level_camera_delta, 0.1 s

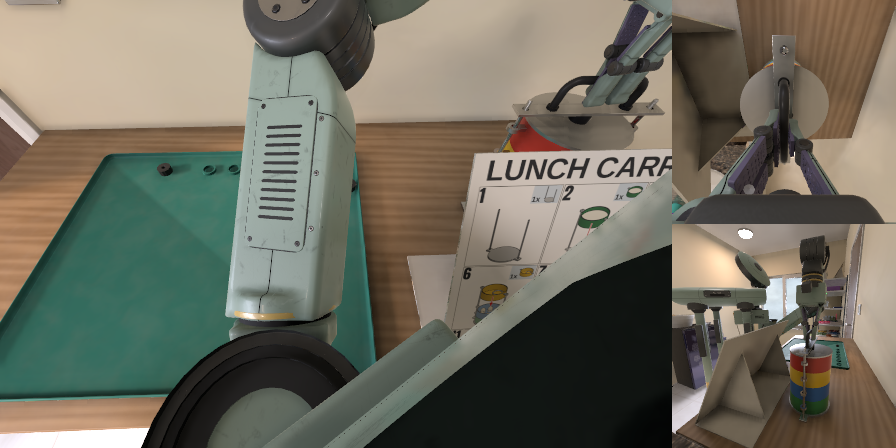R 335 195 345, 13 99 2, -1 -2 100, 8. Base. Head -33 55. Camera 438, 0 82 58, 100 0 0

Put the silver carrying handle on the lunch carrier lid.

R498501502500500500493 B500500500
